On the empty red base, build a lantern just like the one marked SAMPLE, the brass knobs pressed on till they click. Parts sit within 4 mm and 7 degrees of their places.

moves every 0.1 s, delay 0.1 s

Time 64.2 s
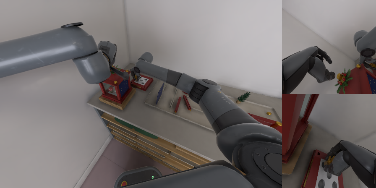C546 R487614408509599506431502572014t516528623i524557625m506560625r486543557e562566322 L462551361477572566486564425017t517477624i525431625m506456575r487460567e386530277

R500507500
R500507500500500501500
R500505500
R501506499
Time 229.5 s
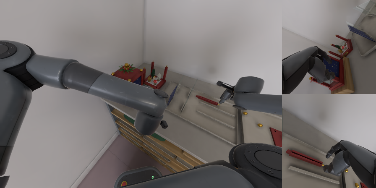C546 R625611349502600503573497568013t517526624i525567625m506544575r487540566e615518251 L500591337468576556466546418017t517477624i525431625m506456575r487460567e426526301

R499504500
hold
hold
hold
R498509504
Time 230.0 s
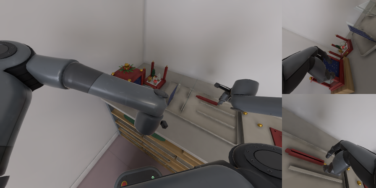C546 R625614349502600503575497567013t517526624i525567625m506544575r487540566e616519253 L500591337468576556466546418017t517477624i525431625m506456575r487460567e426526302

R497517508499499500500
R498518507
R499515503
R499508500
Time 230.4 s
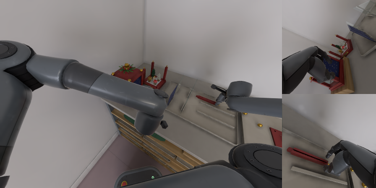C546 R624619351502600502574497567013t517526624i525567625m506544575r487540566e617522257 L500591337468576556466546418017t517477624i525431625m506456575r487460567e426526301

hold
Rt500503500i500496500
Rt500505500i499494500
Ri499494500
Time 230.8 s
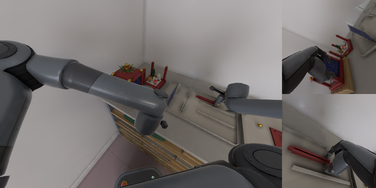C546 R624621352502600502574497567012t517527624i525566625m506544575r487540567e617523259 L500591337468576556466546418017t517477624i525431625m506456575r487460567e426526302

Rt500505500i499494500
Rt500505500i499494500
Rt500501499i500498499
Ri500498499m500500499
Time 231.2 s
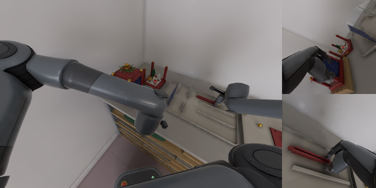C546 R624621352502600502574497567004t517531624i525560626m506544575r487540567e617523259 L500591337468576556466546418017t517477624i525431625m506456575r487460567e426526302

Rr500500499
hold
Rm500500499
Rr500500499
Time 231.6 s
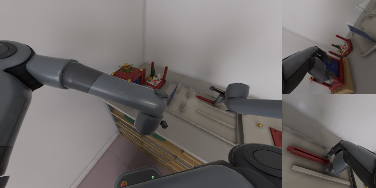C546 R624621351502600502574497567005t516530623i525559625m506544574r487540566e617523259 L500591337468576556466546418017t517477624i525431625m506456575r487460567e426526301

R500498500
R498488501
R496475502
R493464504
R491459505
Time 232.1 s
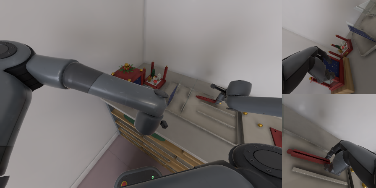C546 R623616352502600502574497567005t516530623i525559625m506544573r487540565e617521256 L500591337468576556466546418017t517477624i525431625m506456575r487460567e426526301

R488458508t501502500e499497489
R487460509
R484461511500499500500
R484461511
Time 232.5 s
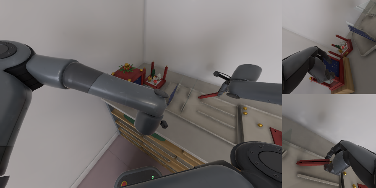C546 R619598355502600502574497567005t517530623i525559625m506544573r487540565e616519252 L500590337468576556466546418017t517477624i525431625m506456575r487460567e426526302

R485460510
R489457508500500501500
R493452505501501502500
R494450502502501502500
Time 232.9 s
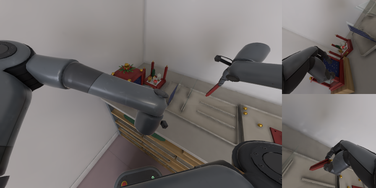C546 R613580359501600503574497568005t517530623i525559625m506544573r487540565e616519252 L500590337468576556466546418017t517477624i525431625m506456575r487460567e426526301

R484454504502500502500
R471461509502500503500
R460474513502501503500
R453485515502501503500
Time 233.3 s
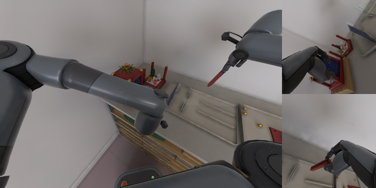C546 R605561362497600506574498567005t517530623i525559625m506544573r487540565e616519254 L500590337468576556466546418017t517477624i525431625m506456575r487460567e426526302

R450493515
R449497515501500502500
R449499515502500503500
R449500515502501503500e490507540
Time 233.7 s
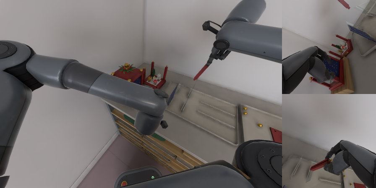C546 R584556368494599508575499566005t517530623i525559625m506544573r487540565e616523270 L500590337468576556466546418017t517477624i525431625m506456575r487460567e426526301

R449500515502501503500
R448499515
R449501515501500502500
R449502515502500503500
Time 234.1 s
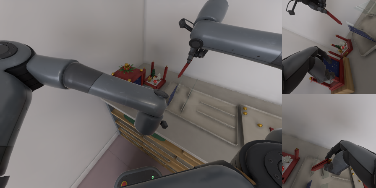C546 R561556375490599511576500565005t517530623i525559625m506544573r487540565e610527288 L500591337468576556466546418017t517477624i525431625m506456575r487460567e426526302

R450506515502500503500
R452512514502500503500
R457523512503501503500
R464530510503501503500e482511519
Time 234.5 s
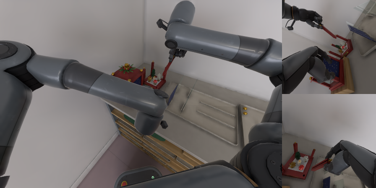C546 R539559381487598513576502565005t517530623i525559625m506544573r487540565e598531304 L500591337468576556466546418017t517477624i525431625m506456575r487460567e426526302

R480522506
R494507501
R500501499500500501500
hold
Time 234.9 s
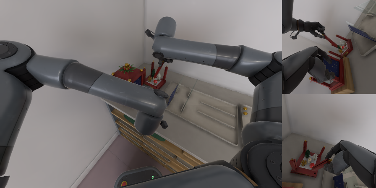C546 R529568384484598516576502564005t517530623i525559625m506544573r487540565e593534309 L500591337468576556466546418017t517477624i525431625m506456575r487460567e426526301

R500503500t500503500i500497499
R495520501501500501500t500507498i499493497m500500498r500500498
R492538502502500502500t500510498i499491497m500500497r500500497
R494539502501500502500m500500497
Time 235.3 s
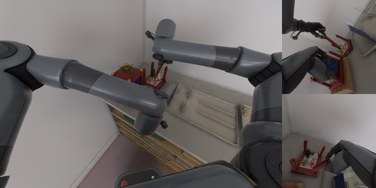C546 R528571384483597516576503564004t516531624i525559625m506544573r487540565e593536310 L500591337468576556466546418017t517477624i525431625m506456575r487460567e426526302

R498527501m500500497r500500497
R499514499501500501500t502509498i499491497m500500497r500500497
Rt503508498m500500497
Rm500500497r500501497
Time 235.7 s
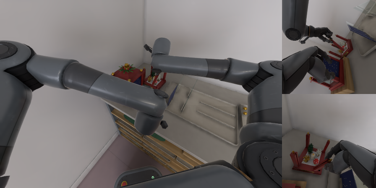C546 R526584385481597517576503564002t515532623i525559625m506544569r487540561e593541310 L500591337468576556466546418017t517477624i525431625m506456575r487460567e426526301

hold
Rm500500497r500501498
hold
Rm500501498r500501499
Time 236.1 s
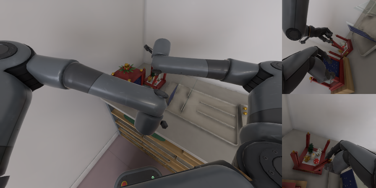C546 R526584385481597518576503564003t516532624i525558625m506544565r487541558e594541310 L500591337468576556466546418017t517477624i525431625m506456575r487460567e426526301

hold
R500500500499501499500
R500500502497503497500
R499500503495504495500
R499500503494505493500
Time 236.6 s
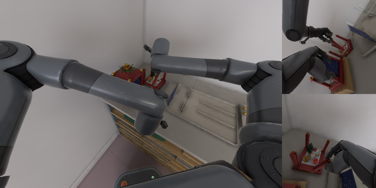C546 R527584385483597516578503563003t516532624i525558625m506545564r486542557e592541312 L500591337468576556466546418017t517477624i525431625m506456575r487460567e426526302

R499500503494506491500
R499500504493507491500e477494513
R499500504493507492500e478490511
R499500504493506492500e479488509
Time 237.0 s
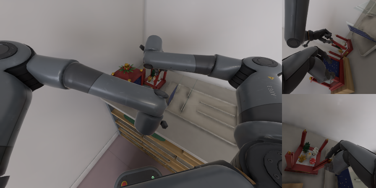C546 R527584386496600508583499556003t516532624i525558625m506545564r486542557e584540317 L500591337468576556466546418017t517477624i525431625m506456575r487460567e426526302

R500501503494505493500e480489508
R500503502496503495500e487490504
R500504501
R500503500
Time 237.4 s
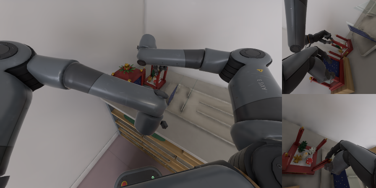C546 R527585387506600499587495549003t516532624i525558625m506545564r486542557e576536320 L500591337468576556466546418017t517477624i525431625m506456575r487460567e426526301

Rt503509498
hold
hold
hold
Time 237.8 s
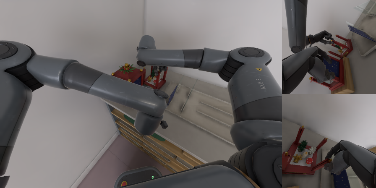C546 R527586388506600499587495549003t516532624i525559625m506545564r486542557e575536320 L500591337468576556466546418017t517477624i525431625m506456575r487460567e426526302

R500500499e500495499
R501502499e501492498
R501502499e500494499
R500502499e498494500
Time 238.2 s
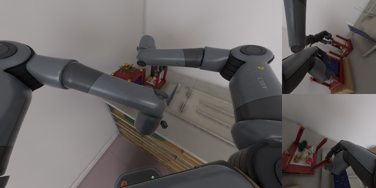C546 R527586387506600499587495550003t516532624i525559625m506545564r486542557e575534320 L500591337468576556466546418017t517477624i525431625m506456575r487460567e426526301

hold
hold
hold
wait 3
R500500499
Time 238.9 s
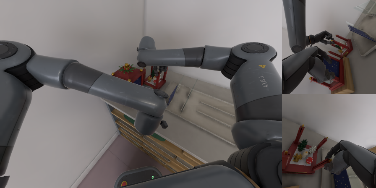C546 R527587387506600499587495549003t516532624i525559625m506545564r486542557e575532320 L500591337468576556466546418017t517477624i525431625m506456575r487460567e426526302

R500501499
R500502500
R500503500
R500503500
R500504499
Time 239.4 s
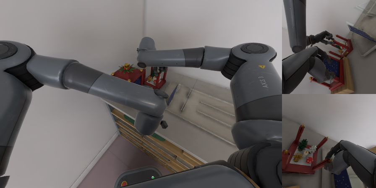C546 R527588387506600499587495549003t516532624i525559625m506545564r486542557e575533320 L500591337468576556466546418017t517477624i525431625m506456575r487460567e426526302

R500504499
R500503500
hold
hold
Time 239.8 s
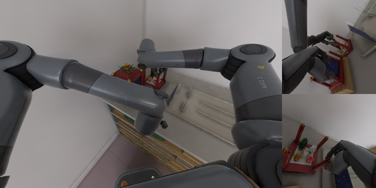C546 R527589387506600499587495550003t516532624i525559625m506545564r486542557e575533320 L500591337468576556466546418017t517477624i525431625m506456575r487460567e426526302

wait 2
R500502499t502505499i500495499
R500504500t500501500i500499500
R500503500500501500500t500499500i500501500
Rt500498500i500501500
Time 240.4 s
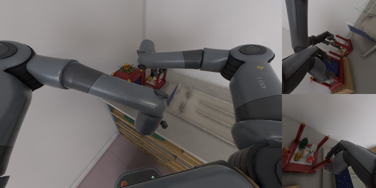C546 R527590387506600499587495549004t516532624i525559625m506545564r486542557e575534320 L500591337468576556466546418017t517477624i525431625m506456575r487460567e426526302

Rt500498500i500502500
Rt500497500i500503500
Rt501494500i501507500m500499504r500499504
Rt501495500m500499507r500499505
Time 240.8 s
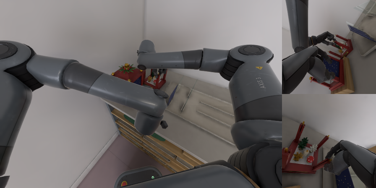C546 R527590387506600499587495549007t516529624i525561625m506545564r486542557e575534320 L500591337468576556466546418017t517477624i525431625m506456575r487460567e426526302

Rm500498508r500499505
Rt500499500m500500506r500499505
R500499500m500500504r500499505
R500491500m500501503
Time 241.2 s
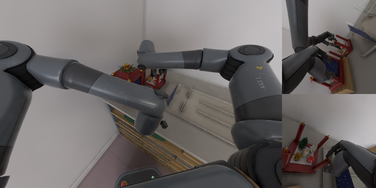C546 R527590387506600499587495549014t517525624i525567625m506543572r487541563e575534320 L500591337468576556466546418017t517477624i525431625m506456575r487460567e426526302

R500481500
R500476500e499484497
R500478499e498480496
R500486499e499487497
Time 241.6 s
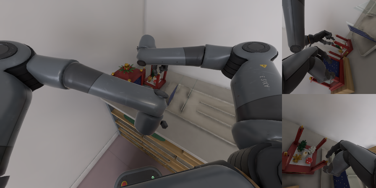C546 R527584387506600499587495549015t517524624i525568625m506544575r487540566e575531319 L500591337468576556466546418017t517477624i525431625m506456575r487460567e426526301

Re499495499
hold
hold
hold
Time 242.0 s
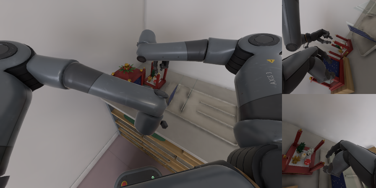C546 R527580387506600499587495549015t517524624i525568625m506544575r487540566e574527319 L500591337468576556466546418017t517477624i525431625m506456575r487460567e426526301

hold
Rt500498500i500504500m500500502
Rt500488502i501516502m500503518
Rt500474501i502525501m500521539
Rt500468498i503532498m500544546
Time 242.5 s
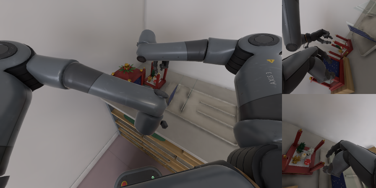C546 R527580387506600499587495549020t517522624i526572626m506544579r487540566e574527319 L500591337468576556466546418017t517477624i525431625m506456575r487460567e426526301

Rt500474496i502522497m500555532
Ri501514496m500541513
Rm500526501
hold
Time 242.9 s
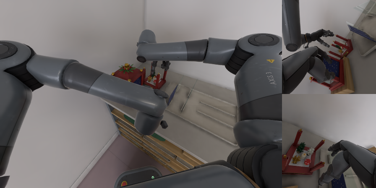C546 R527580387506600499587495549094t517490623i529604624m506596626r487540566e574527319 L500591337468576556466546418017t517477624i525431625m506456575r487460567e426526302

Rm500506499
hold
hold
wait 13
R503495494500496501500t500509502i500499500m500497500
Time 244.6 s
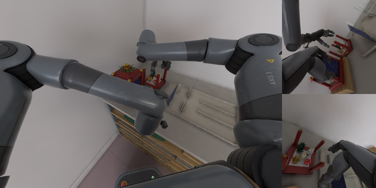C546 R527580387506600499587495549096t516488622i529602625m506607625r487540566e574527319 L500591337468576556466546418017t517477624i525431625m506456575r487460567e426526301

R507490489500491501500t500514502i499494500m500491500
R510490487501486502500t500517502i499490500m500488500
R509494486501483503500t500513500m500488500
R508499487500482503500t500510500i499492499m500488500
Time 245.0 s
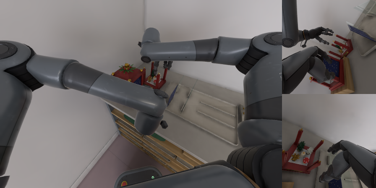C546 R529578383505600500580496559081t517500624i528595626m506599625r487540566e582525315 L500591337468576556466546418017t517477624i525431625m506456575r487460567e426526301

R507501489500482502500t500511500i499491500m500488500
R507501490501482502500t500514500i499490500m500488500
R507500490501482503500t500512500i499489500m500488500
R508500490500482503500t500510500i499490500m500488500
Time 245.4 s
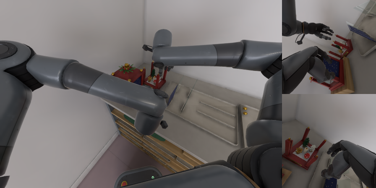C546 R533577378501600502561498579054t517514624i527584625m506585625r487540566e594525306 L500591337468576556466546418017t517477624i525431625m506456575r487460567e426526301

R508500490500482503500t500509500i499488500m500488500
R507501490500482503500t500501500i499494500m500494500
R507501489501481503500t501504499i500496499m500497499r500500499
R507500489501481503500t500501500i500496500m500498500r500500501
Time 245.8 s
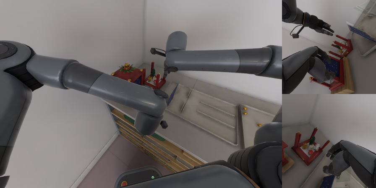C546 R536578374497600502537500593030t517525624i526571625m506571625r487540566e604525296 L500591337468576556466546418017t517477624i525431625m506456575r487460567e426526301

R507501489500482503500t500501500i500498500m500499500
R507501490500482503500t500504499i500497499m500498499r500500499
R507500491500482503500t500502500i500497500m500498500r500500499
R507500490501482503500i500498500m500499500r500500499
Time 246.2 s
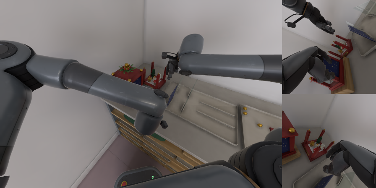C546 R539578369492600501510500600027t517526624i525568625m506570624r487540567e611525285 L500591337468576556466546418017t517477624i525431625m506456575r487460567e426526302

R507501490501482503500t500504499i500497500m500498500r500500499
R507501490500482503500t499500500i500499500m500499500r500500501
R507500490500482503500t500502500i500499500
R507500490501481502500t500504499i500498499m500498499r500500499
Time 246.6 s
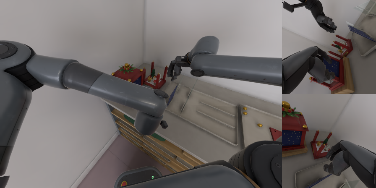C546 R542579365488599499482499598021t517529623i525565624m506568624r487540565e615525275 L500591337468576556466546418017t517477624i525431625m506456575r487460567e426526302

R507501491501481502500t500499500i500501500m500499500r500500501
R507502491500482503500
R506503492500482503500r500500501
R505505493500481502500
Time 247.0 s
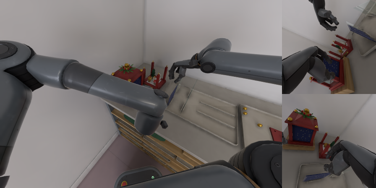C546 R545579361485599496456496590020t517529623i525565624m506567624r487540567e616524268 L500591337468576556466546418017t517477624i525431625m506456575r487460567e426526302

R504507494500481502500
R503510495501481503500
R503512496501481503500
R502514498500482502500
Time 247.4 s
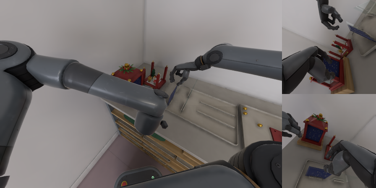C546 R546582358482598493433494574022t516528623i525566625m506567624r487540567e616524268 L500591337468576556466546418017t517477624i525431625m506456575r487460567e426526302

R501515499500483502500
R500514500500486502500
R500510500500490501500
R500505500500494500500
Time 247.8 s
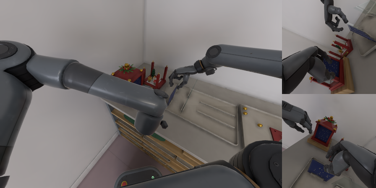C546 R547588357481598488417491555022t516528623i525566625m506567624r487540567e615525274 L500591337468576556466546418017t517477624i525431625m506456575r487460567e426526301

R500501500500498500500
hold
hold
hold
R501508499
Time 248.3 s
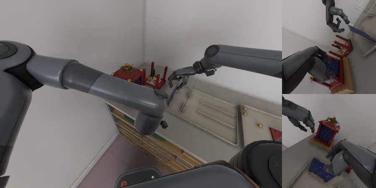C546 R547590357482598487414491551022t516528623i525566625m506567624r487540567e615526275 L500591337468576556466546418017t517477624i525431625m506456575r487460567e426526302

R502515498501499500500t500502500i500498500m500498500
R501516499t500504500i500496500m500496500
R500512500t501500500i500499500m500501500
R500507500t501506499i500497499m500498499r500500499
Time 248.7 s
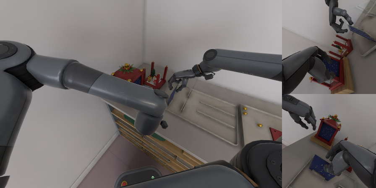C546 R547595357482598488414490550019t516529623i525565625m506565624r487540567e615526276 L500591337468576556466546418017t517477624i525431625m506456575r487460567e426526302

Rt500501500i500499500m500498500r500500501
Rt500505499i500497500m500497500r500500499
Rt501509497i500495499m500495499r500500497
Rt500502500i500497500m500497500r500499500
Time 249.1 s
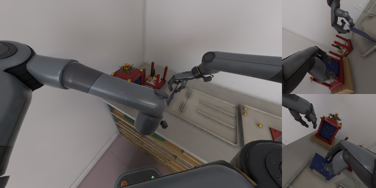C546 R548596357482598488414490550014t517532623i525562624m506563624r487540567e615527276 L500591337468576556466546418017t517477624i525431625m506456575r487460567e426526302

Ri500496501m500496501r500500501
Rt499497502i500498501
Rt500500501i500495500m500496500
Rt500502501i499494500m500495500
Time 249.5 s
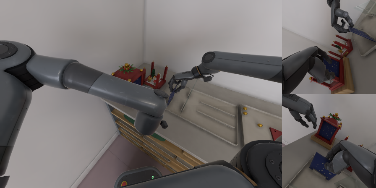C546 R548596357482598488414490550007t517535623i524558625m506559625r487540566e615527276 L500591337468576556466546418017t517477624i525431625m506456575r487460567e426526301

Rt500504501i499494500m500495500
Rt500504500m500495500
Rt500504499i500496499m500499499
Rt501511496i499492497m500496498r500500498
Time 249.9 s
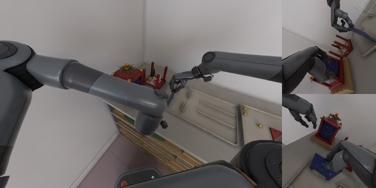C546 R548596357482598488414490550001t517536624i524554626m506553625r487540567e615527276 L500591337468576556466546418017t517477624i525431625m506456575r487460567e426526302

Rt502519492i499489495m500493495r500500497
Rt503521491i499488494m500492495
Rt503522491i499486494m500491495r500500497
Rt503521492r500500497
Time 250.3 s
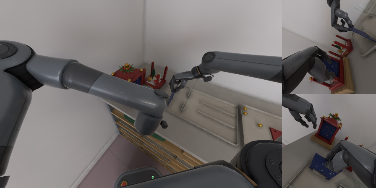C546 R548596357482598488414490550000t517538623i524553625m506552623r487540564e615527276 L500591337468576556466546418017t517477624i525431625m506456575r487460567e426526301

hold
Rr500500497
hold
R500498500
R500490500m500492496r500501497
